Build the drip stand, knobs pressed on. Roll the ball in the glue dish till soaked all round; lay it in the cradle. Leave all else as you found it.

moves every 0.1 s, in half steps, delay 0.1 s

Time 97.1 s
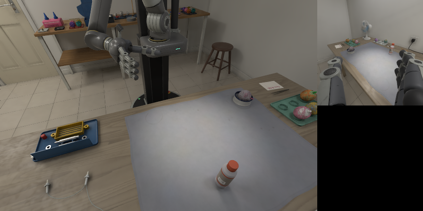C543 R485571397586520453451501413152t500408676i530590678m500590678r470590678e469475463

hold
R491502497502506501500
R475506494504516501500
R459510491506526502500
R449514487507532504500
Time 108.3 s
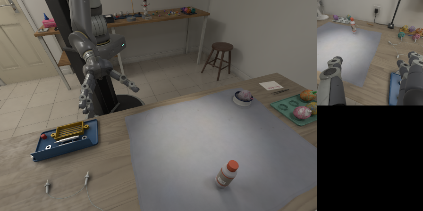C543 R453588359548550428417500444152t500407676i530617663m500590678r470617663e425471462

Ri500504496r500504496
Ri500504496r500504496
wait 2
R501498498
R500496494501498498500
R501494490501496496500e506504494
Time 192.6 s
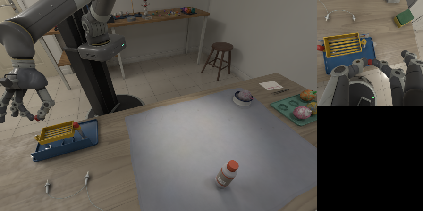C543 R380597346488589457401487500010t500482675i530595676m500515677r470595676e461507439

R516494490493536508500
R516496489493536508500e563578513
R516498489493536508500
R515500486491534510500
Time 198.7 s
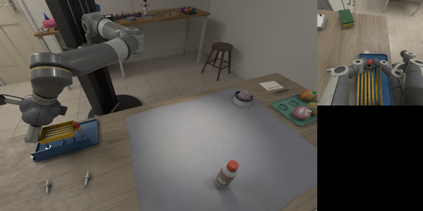C543 R387602329439579492475491596010t500482675i530593677m500515678r470594677e468561425

Rt500498500i500500501m500502500
Rt500497500m500503500
Rt500496500i500499500m500503500r500499500
Rt500495500i500514492m500505500r500515492
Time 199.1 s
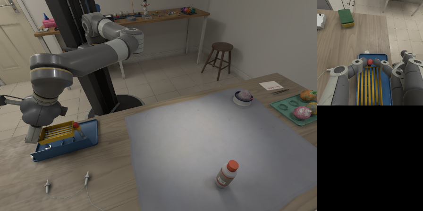C543 R387602329439579492475491596016t500479676i530594677m500518678r470593678e468561425

Rt500497500i500521488r500517491
Rt500498500i500523486r500517491
Ri500516489r500516489
Ri500512491r500514489
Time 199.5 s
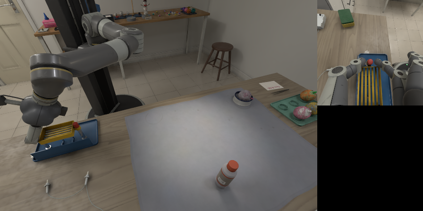C543 R387602329439579492475491596024t500475676i530614665m500523678r470610669e468561425

R500492500i500508493r500512490
R500482500r500508494
R500470500
R500466500i500502499e497488497
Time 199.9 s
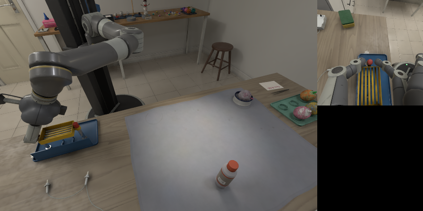C543 R387599329439579492475491596024t500475676i530623658m500523678r470624658e468558425

R500478500
hold
R500500500
hold
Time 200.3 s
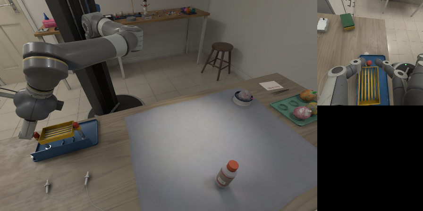C543 R387595329439579492475491596024t500475676i530625657m500523678r470624657e468558425

R503498503500498500500
R520496511500492500500
R540492520498484499500
R562488529496478499500
R578484537496472499500
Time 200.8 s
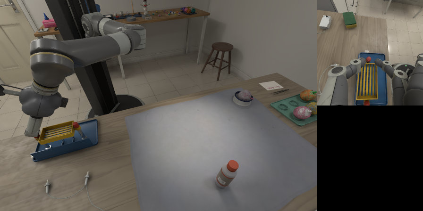C543 R393594332441579486467492594024t500475676i530625657m500523678r470624657e476557433

R588484540496468499500
R589482542496466501500
R589482542496466501500e555492596
R591482543496466499500e546492595
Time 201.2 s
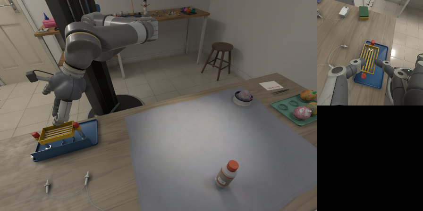C543 R412591341447579468444495583024t500475676i530625657m500523678r470624657e490554454

R591484543498466499500
R591482543498466499500
R589482542496466499500
R589482542496466499500
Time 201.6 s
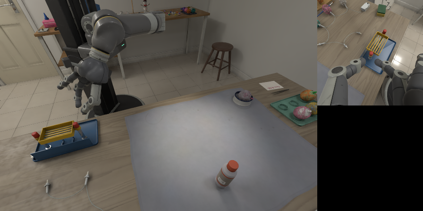C543 R433587350458578453424498565024t500475676i530625657m500523678r470624657e497550476

R589482542496466499500
R590484540497466497500
R590486540497466497500e503482581
R590488540496466499500e500488578
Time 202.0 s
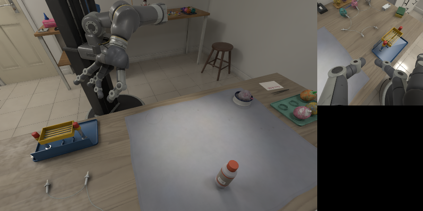C543 R453583359473576441410501543024t500475676i530625657m500523678r470624657e499546495

R589490542496464499500e496486577
R589492542496464499500
R590498540496466499500
R590502540496466499500
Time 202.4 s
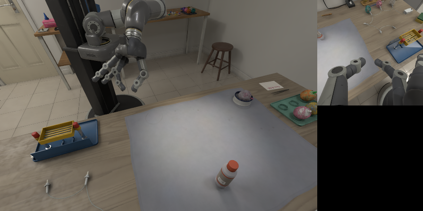C543 R474581368490574434401502517024t500475676i530625657m500523678r470624657e498543512

R590504540497464497500
R588506540497464497500
R588510540496466499500e487496544
R591514538496466499500e489502539
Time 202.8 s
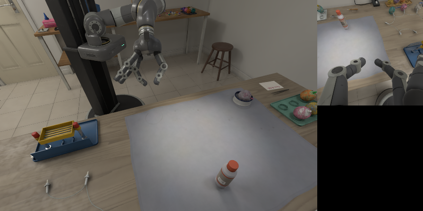C543 R494582377510572432401503490024t500475676i530625657m500523678r470624657e495541523

R591516538496464499500e489498532
R588518540497464497500e490500530
R588520540497464497500
R589518538497464497500
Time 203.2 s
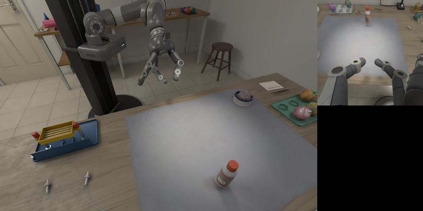C543 R515586386528570435407503464024t500475676i530625657m500523678r470624657e493541530

R589518538497466497500
R589518538494466498500
R591520538494464498500e501514504
R589520538497464497500e504518499
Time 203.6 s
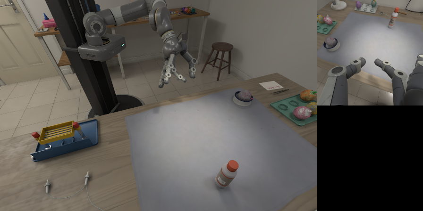C543 R535590394545568442420502440024t500475676i530625657m500523678r470624657e492543533

R587520537497464497500
R587518537496464499500
R585518537496466499500
R580516531497470497500
